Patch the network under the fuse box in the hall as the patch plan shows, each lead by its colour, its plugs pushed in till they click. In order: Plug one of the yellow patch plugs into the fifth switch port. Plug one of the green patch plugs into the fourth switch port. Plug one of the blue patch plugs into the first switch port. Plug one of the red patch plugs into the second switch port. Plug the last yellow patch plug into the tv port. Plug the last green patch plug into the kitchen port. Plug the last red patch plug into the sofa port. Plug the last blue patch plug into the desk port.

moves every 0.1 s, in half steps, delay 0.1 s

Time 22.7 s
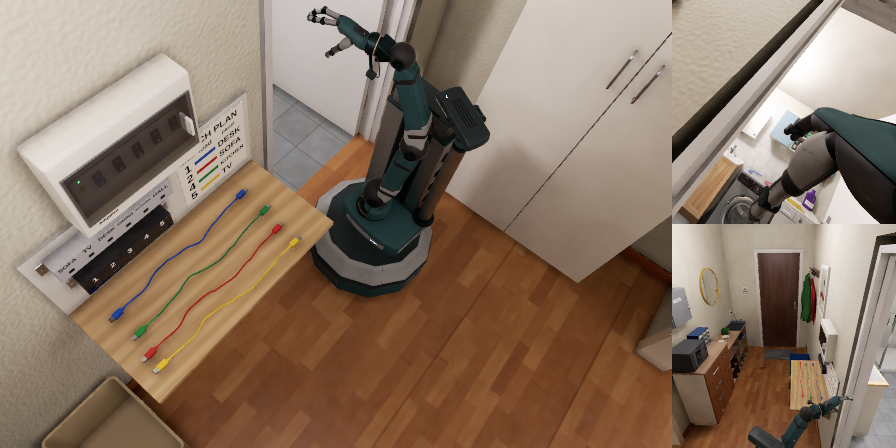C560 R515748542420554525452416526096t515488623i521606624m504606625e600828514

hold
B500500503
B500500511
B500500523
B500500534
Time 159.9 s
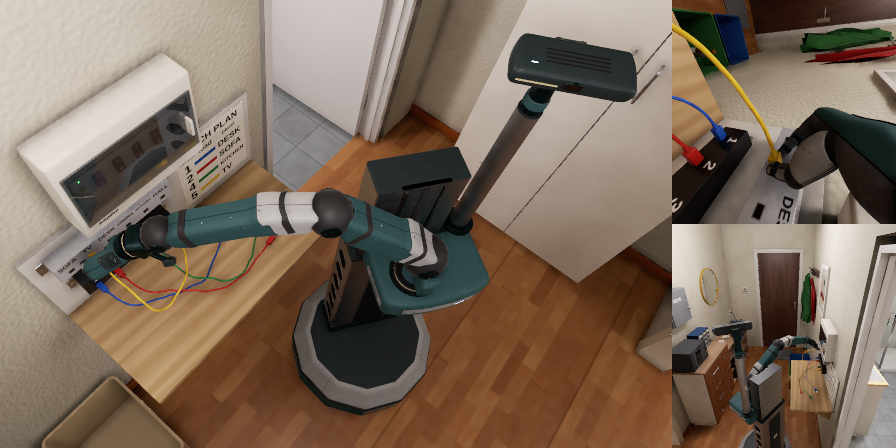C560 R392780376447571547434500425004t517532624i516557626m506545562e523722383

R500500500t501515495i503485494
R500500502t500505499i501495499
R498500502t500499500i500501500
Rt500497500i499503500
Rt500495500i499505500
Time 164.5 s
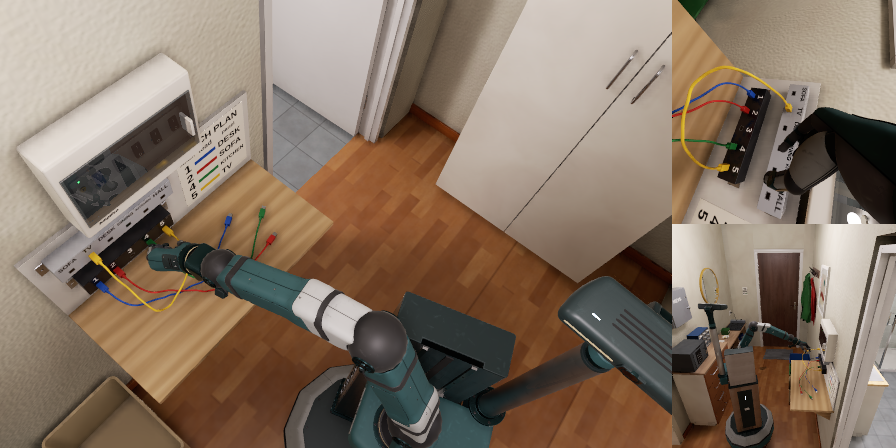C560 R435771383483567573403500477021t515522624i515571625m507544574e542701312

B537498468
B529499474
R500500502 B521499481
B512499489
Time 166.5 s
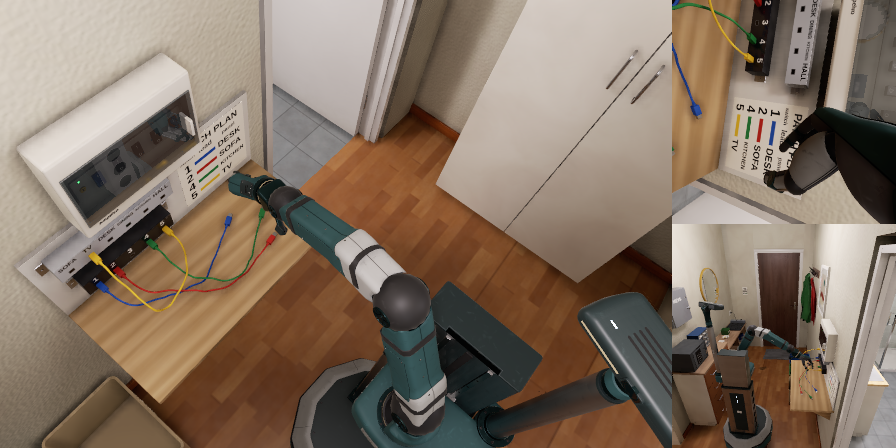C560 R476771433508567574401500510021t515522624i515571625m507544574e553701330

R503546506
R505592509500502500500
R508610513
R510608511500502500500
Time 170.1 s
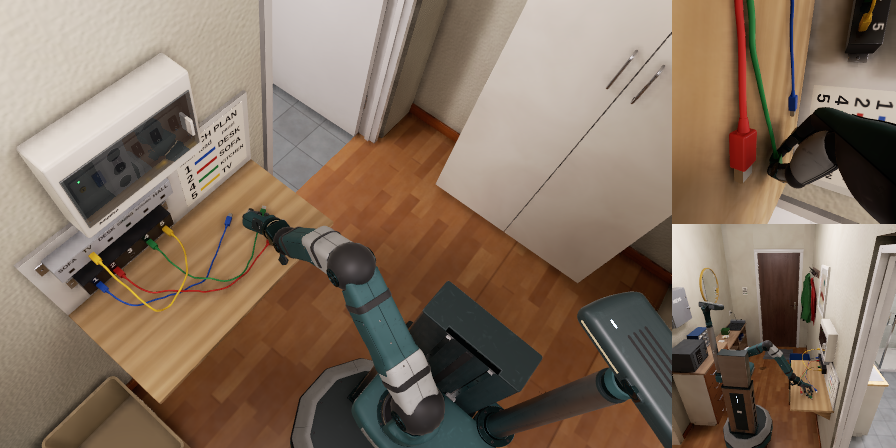C560 R481838445513567573401501517004t515533624i516559625m507544568e535732358

R544424453
R548432443
R550438438m500500497
R547438437
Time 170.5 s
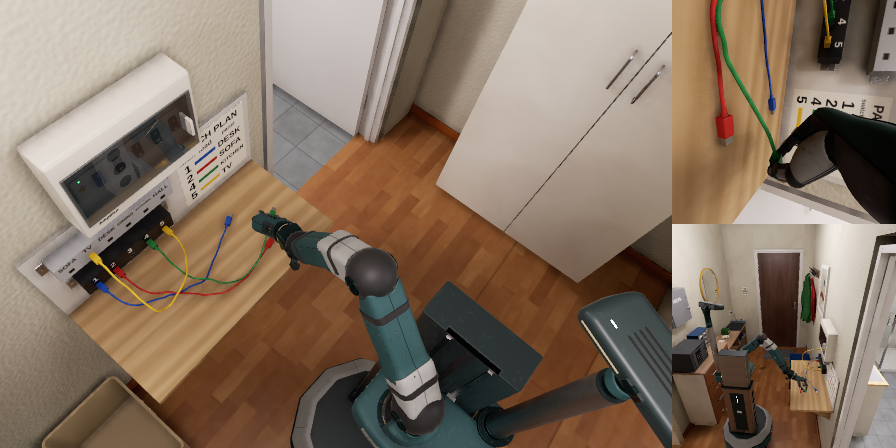C560 R490821433513567573402499518004t515533624i516559625m507544566e543716349

R536428442
R519418453498498498500
R498410470496496499500
R476408485496496499500
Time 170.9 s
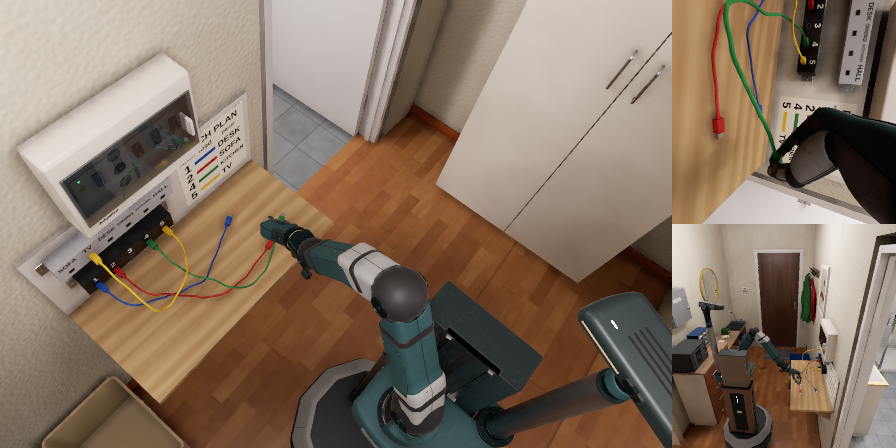C560 R496807422512567573401500517004t515533624i516559625m507544563e553703334

R461408495496496501500
R456408500496496501500
R454408503496496501500
R456414502496496501500
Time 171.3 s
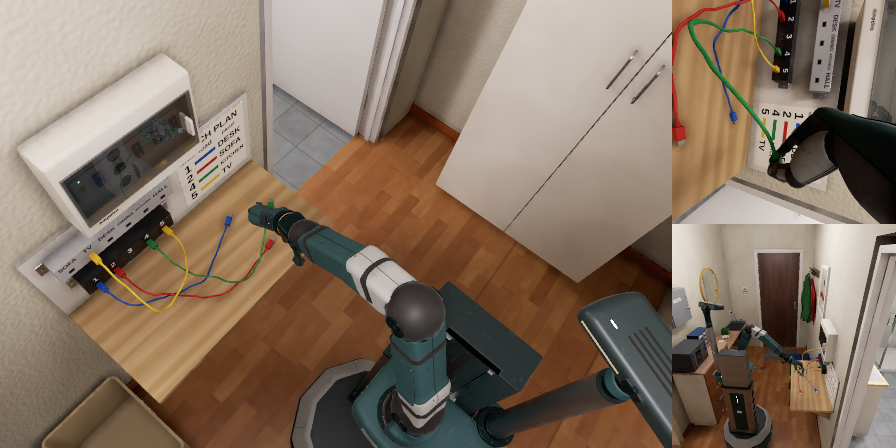C560 R487784421510570571401500513004t515533624i516559625m507544563e558698325

R472448500
R490482499
hold
R498500500500500500500
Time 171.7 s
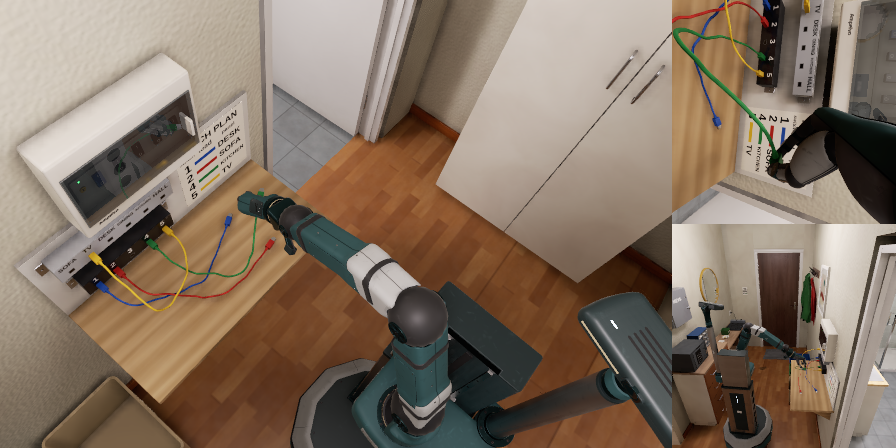C560 R483775421508571570401500512004t515533624i516559625m507544563e559697322

hold
hold
hold
Rt502512496i501489496m500501499
hold
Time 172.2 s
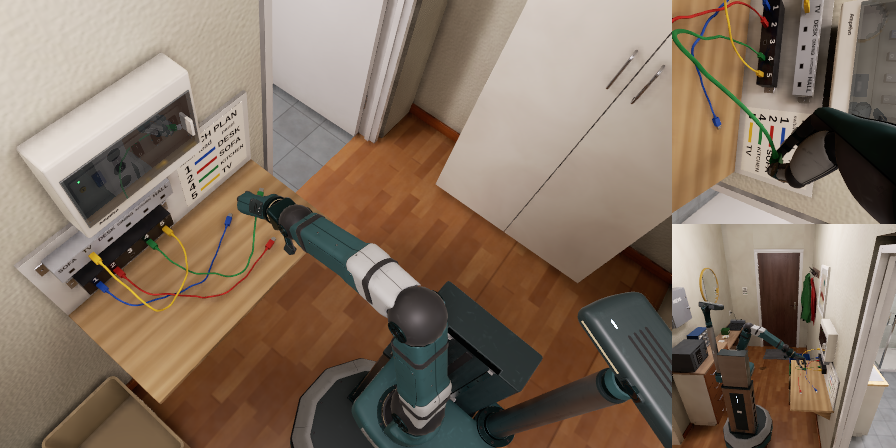C560 R482775421508571570401500512004t515533624i516559625m507544563e558697322

B497500503
B491500509
B483500519
R502500502 B476499529
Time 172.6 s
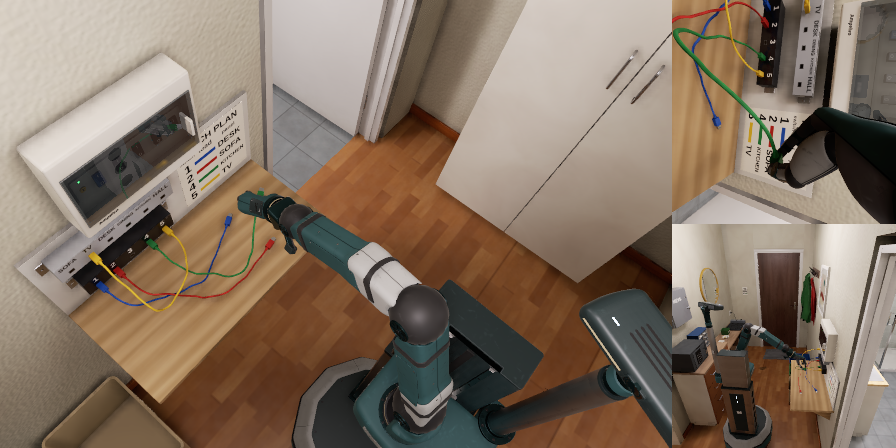C560 R483775421508571570401500511004t516533624i516559625m507545562e560697324

R500500500 B469499539
B462498545
R500500500 B455497552
B450497558
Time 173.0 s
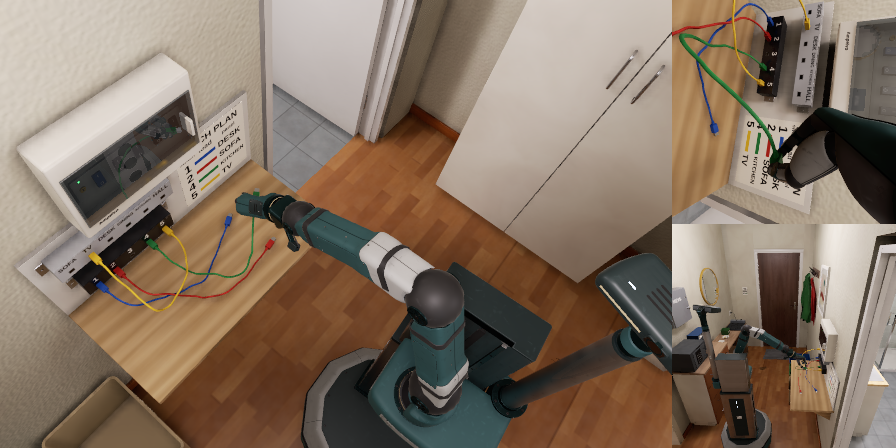C560 R480775421501571571400500501004t516533624i516559625m507545562e567697331

B445496562
B440496566
B436495569
B434495573
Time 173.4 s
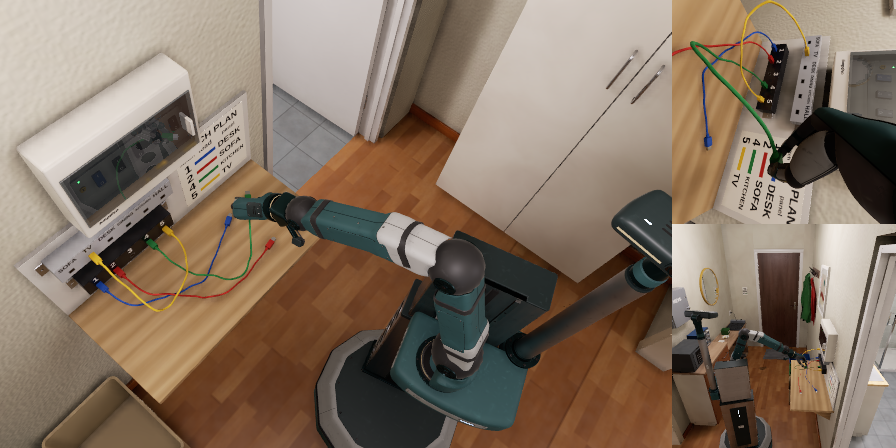C560 R476775418486571569402500480004t516533624i516559625m507545562e577697346

B431494574
R498500498 B430494575
B430494574
R498500498500500500500 B429494574
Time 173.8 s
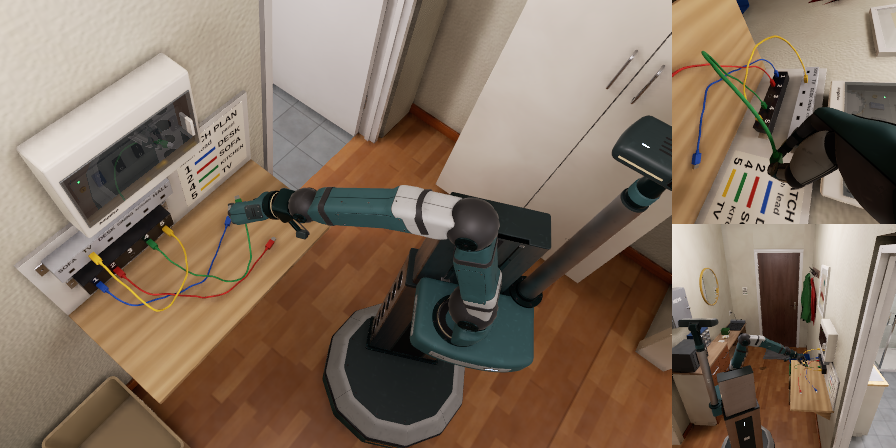C560 R471775415472571565408500460004t516533624i516559625m507545562e587697368

B430495572
B433495569
R500502498 B436495568
B440495565
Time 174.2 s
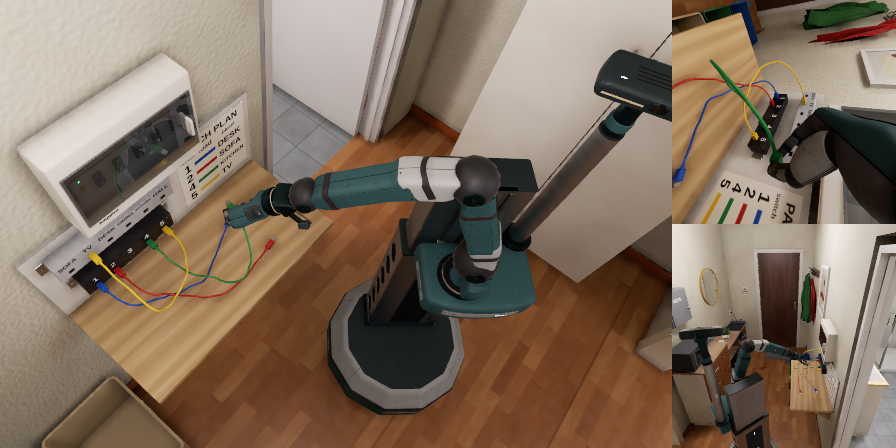C560 R467775410456571555422500438004t516533624i516559625m507545562e591697392

B444496559
B448496553
B453497548
B460497541
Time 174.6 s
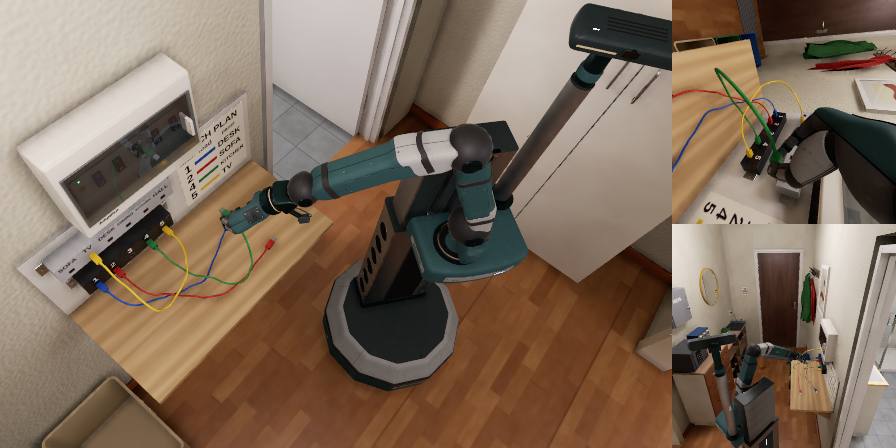C560 R465775406446571546435500424004t516533624i516559625m507545562e590697412

R500500498 B467498534
B474498525
R500500500 B481499517
R500500502 B488499509
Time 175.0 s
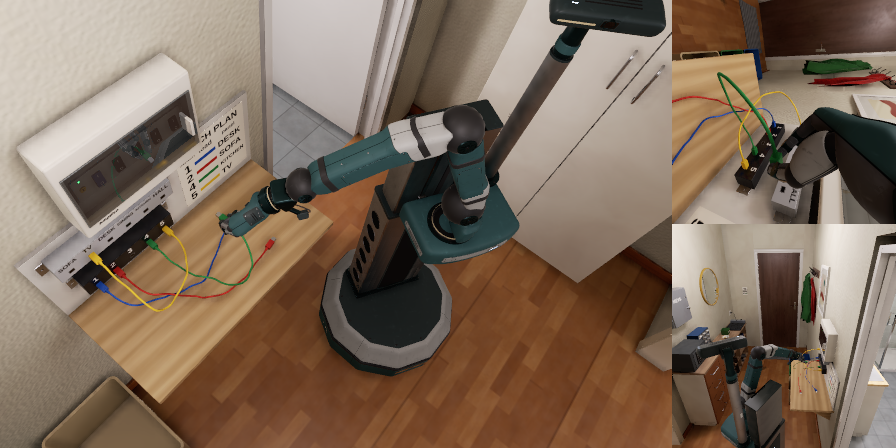C560 R465775404442571541442500418004t516533624i516559625m507545562e587697424

hold
hold
hold
hold
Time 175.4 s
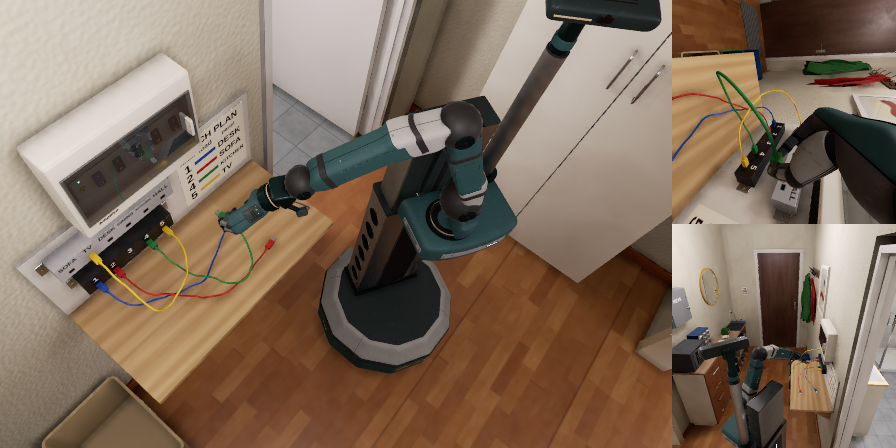C560 R464775406442571540443500418004t516533624i516559625m507545562e586697427

Rt501511497i502488496
hold
hold
hold
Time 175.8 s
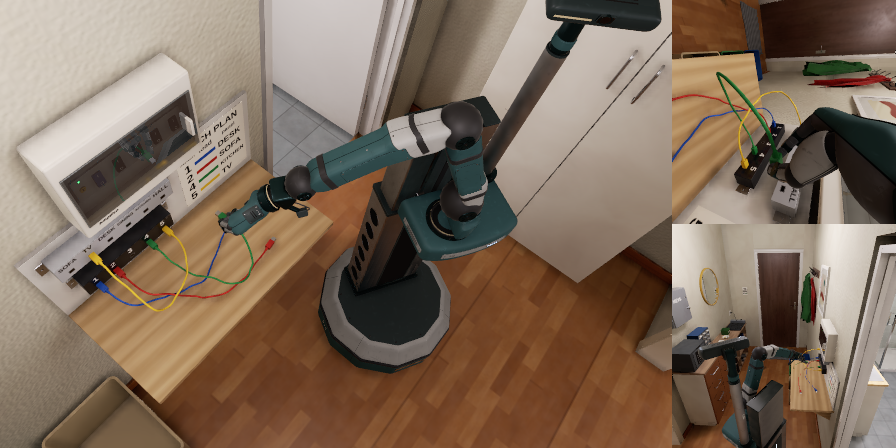C560 R464775405442571540443500418004t516533624i516559625m507545562e587697426

hold
B500500500
R488502498
R449506495502500498500
R412510490
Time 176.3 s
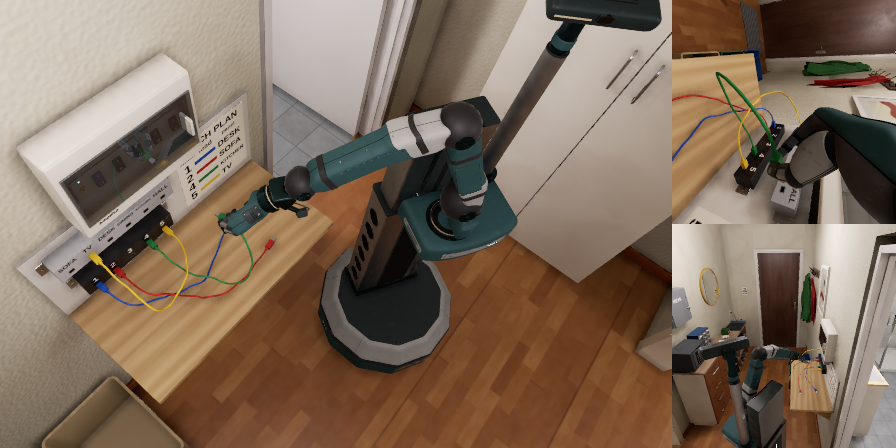C560 R464775405442571540443500417004t516533624i516559625m507545562e586698426

R397514488502502498500
R402510490502502498500
R410508491
R418508492502500500500
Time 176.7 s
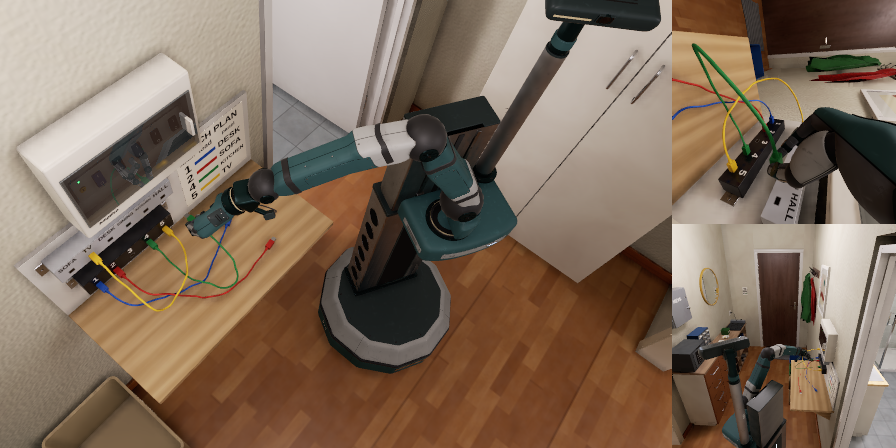C560 R445777403444572541443503418004t516533624i516559625m507545562e568707423

R428508494502500500500
R439506499
R452502507500502500500
R467500513500502500500
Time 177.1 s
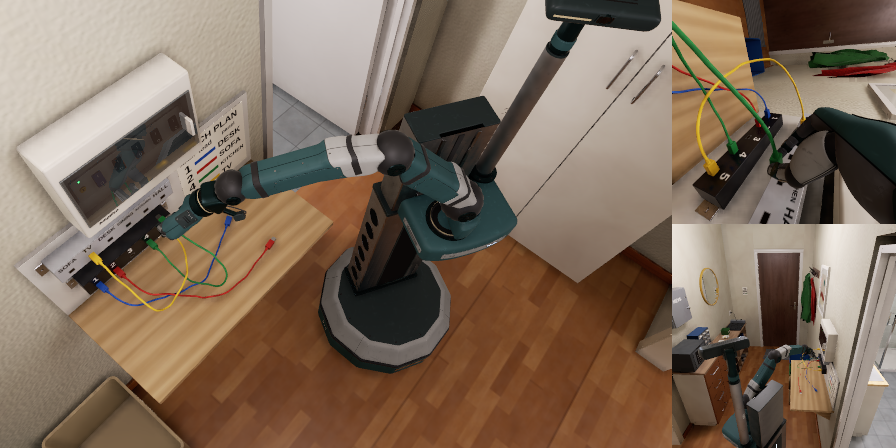C560 R426779402445572543442505418004t516533624i516559625m507545562e554719421

R485500508
hold
hold
hold
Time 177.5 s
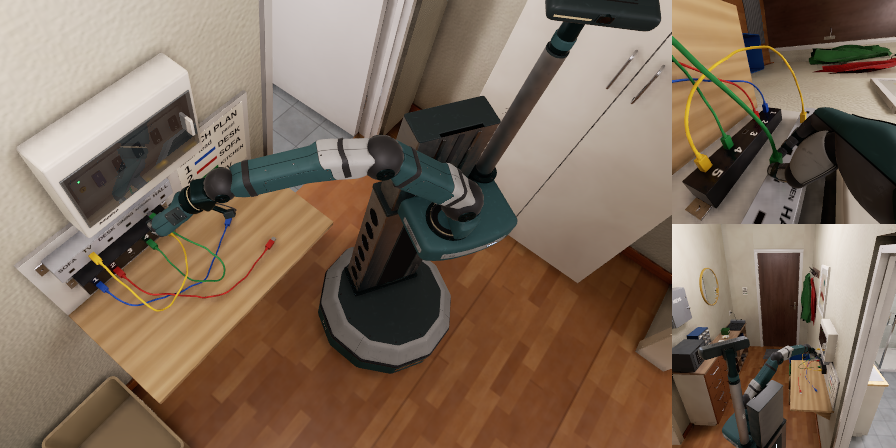C560 R422779404446572544441505419004t516533624i516559625m507545562e551723421

hold
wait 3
R498500500
R496498503498502500500
R493498505496504499500
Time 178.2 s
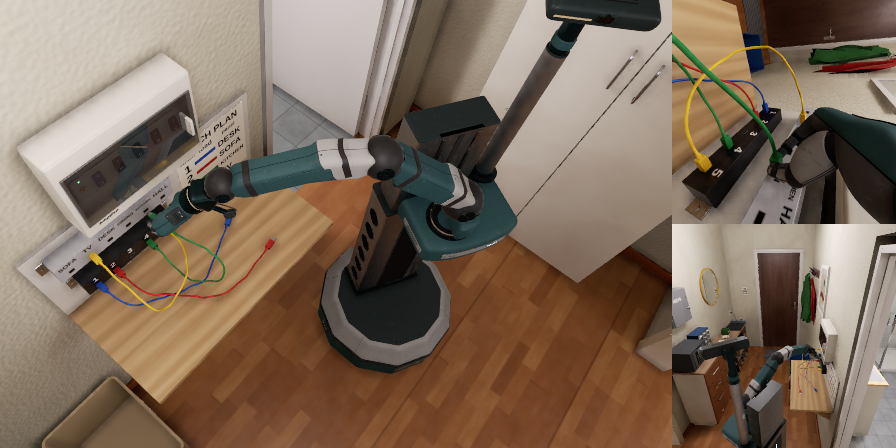C560 R422779404446572544441505419004t516533624i516559625m507545562e551723421

R493500505
R495500505
R495498505
R495500505500500500500
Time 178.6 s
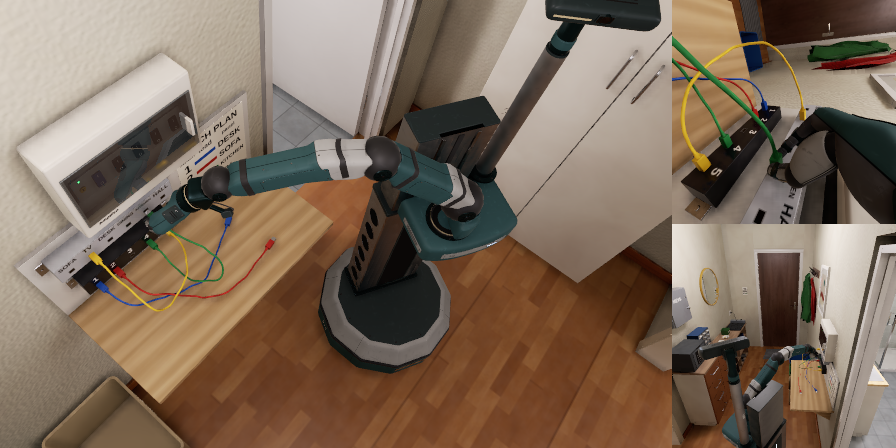C560 R421779405447573543440504420004t516533624i516559625m507545562e550724421

R494500503
R496500503
R497500505
R495500505500502500500
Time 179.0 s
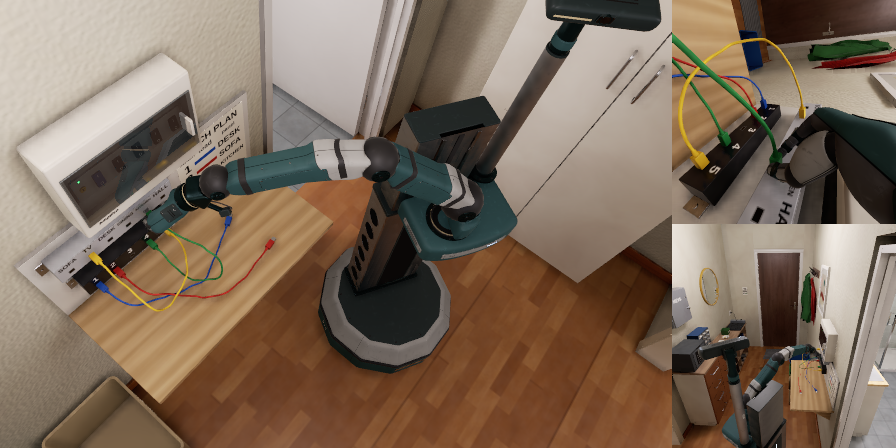C560 R420779406447573544440504420004t516533624i516559625m507545562e549725422

R495500505t499511497
R495500505
hold
R497502505
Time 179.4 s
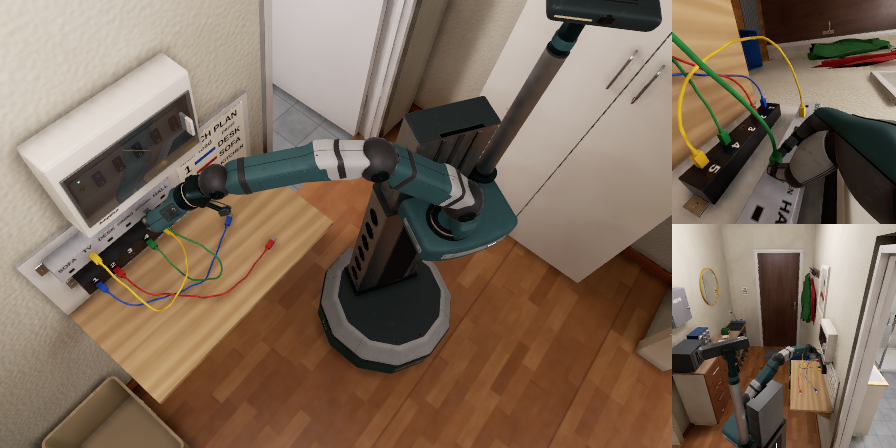C560 R419779406448573544439504421004t517533624i516559625m507545562e548726422

hold
R497500505
hold
hold
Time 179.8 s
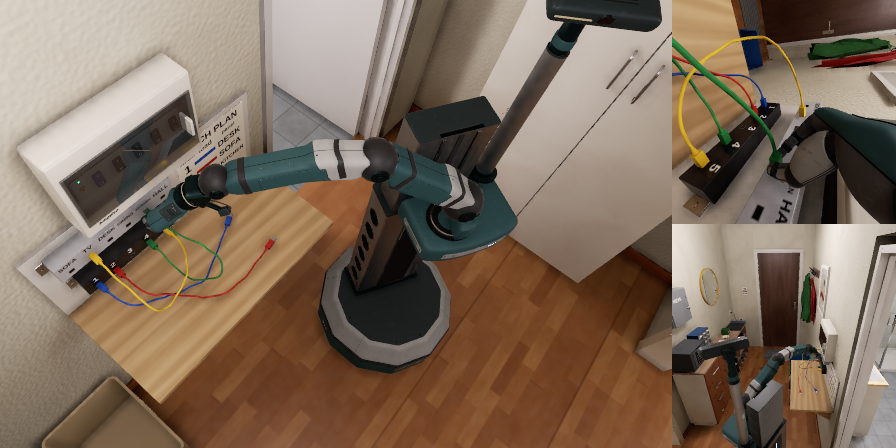C560 R419779406448573544439504421004t516533624i516559625m507545562e548726422

R493502507
R491502507t499518494i503481493m500500501
R491502507t501528489i505473487
R490500512500502502500t501528488i505472486
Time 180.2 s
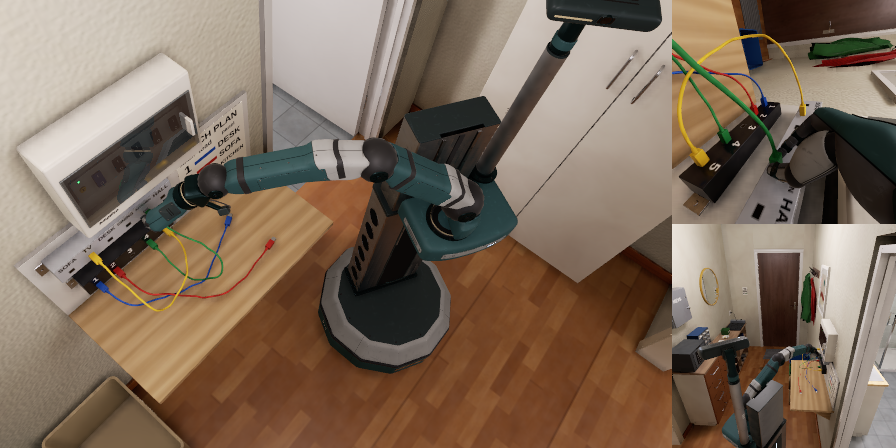C560 R419779407448573544439504421004t516533624i516558625m507545562e548726422

R486500514t501529488
R484502516500502500500i505472486
R482504519t499528488
R483502521500502500500t500529487m500500499
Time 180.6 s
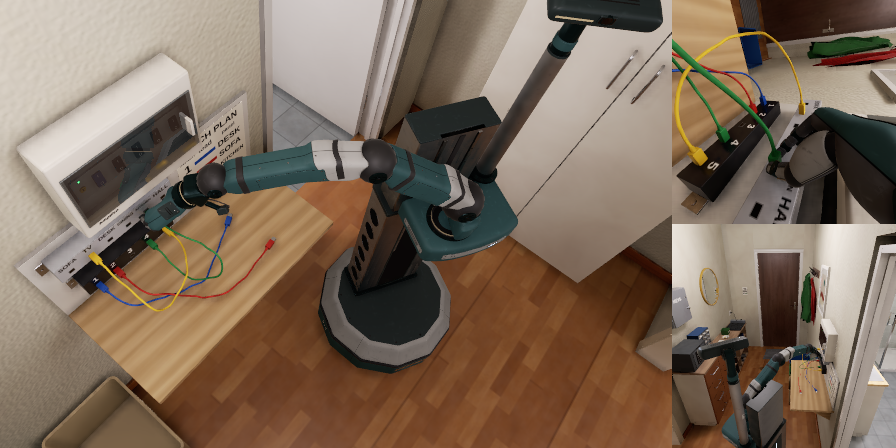C560 R418779407448573544439504421003t518534624i517558625m507545563e547727422

R483502521
R486500518500502502500
hold
hold
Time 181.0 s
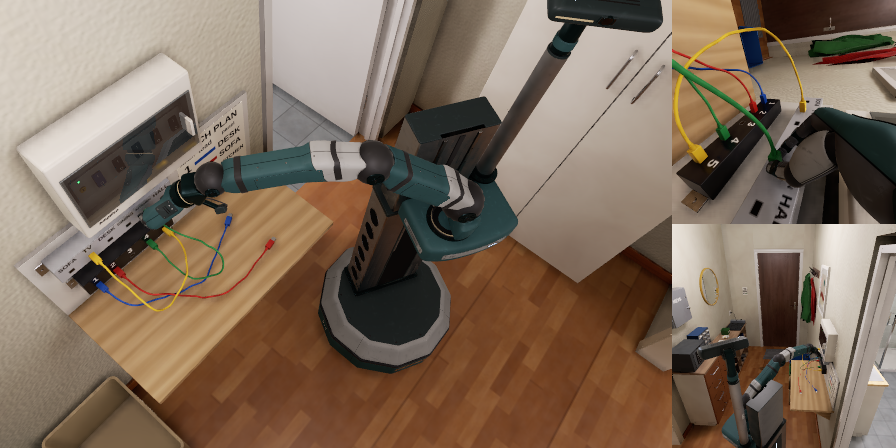C560 R417779408449573545438504422003t519534624i516558625m507545562e546729422

hold
hold
R488502514
R493502507
R498500500500500502500
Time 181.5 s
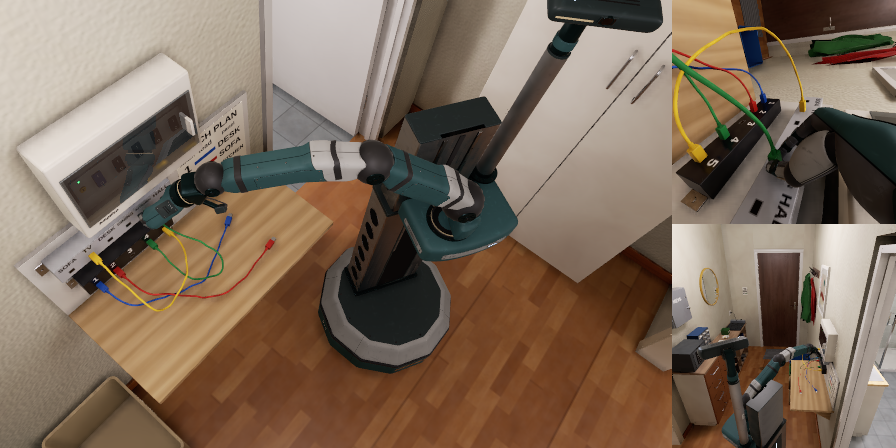C560 R417779408448573545438504422002t519534624i516558625m507545562e546729422

R500500498
R502500498500500500500
R500500500500500500500
R500500498
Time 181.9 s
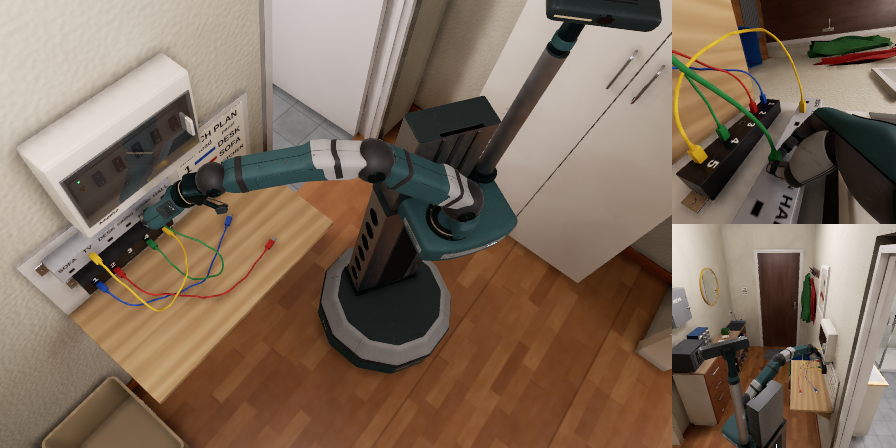C560 R417779408448573544438504421003t518534624i516558625m507545562e547727422

hold
hold
Rt501515495i503485495
R498500500t501500500i500500501
Rt500498500i500502500
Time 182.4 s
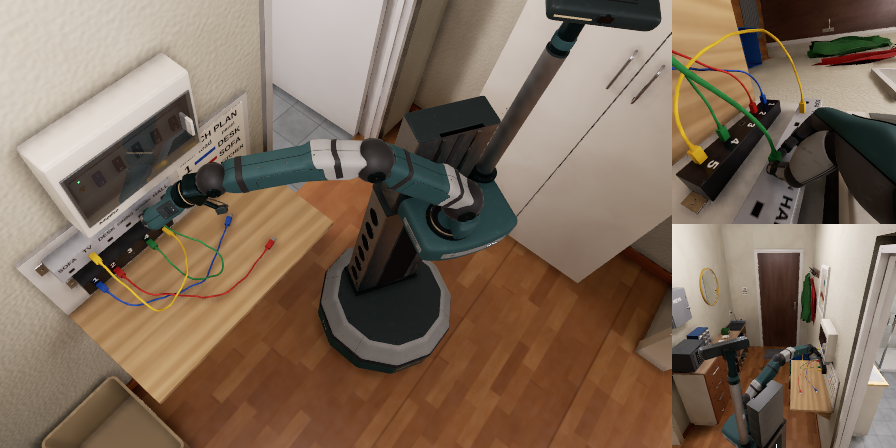C560 R417779408448573544439504421003t518534624i516558625m507545562e547727422

R498500500t499497499i499504499
Rt499491500i499510499m500500502
R504494497t497490500i499511500m500499507
R518470487500498500500m500499505
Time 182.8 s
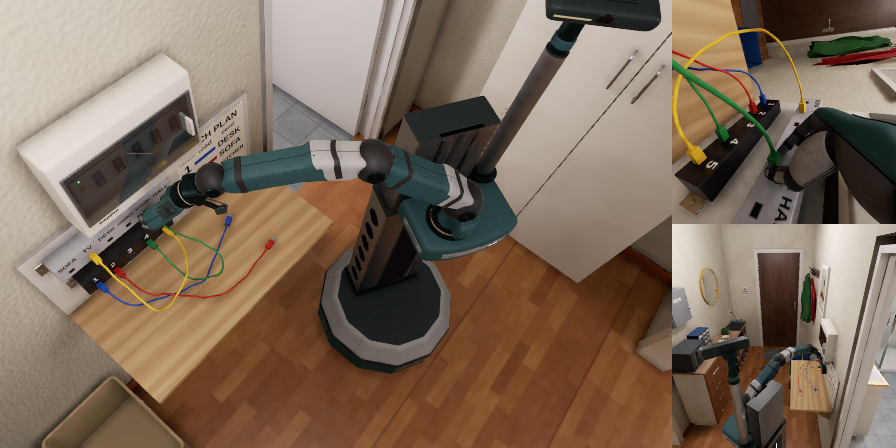C560 R417779408448573544439504421014t518526624i515566625m507545564e547728422

R537448477500496502500t498497500m499500506
R557450478501494504500t499500500m499500506
R572468484501494504500
R581488490501494506500t500501500
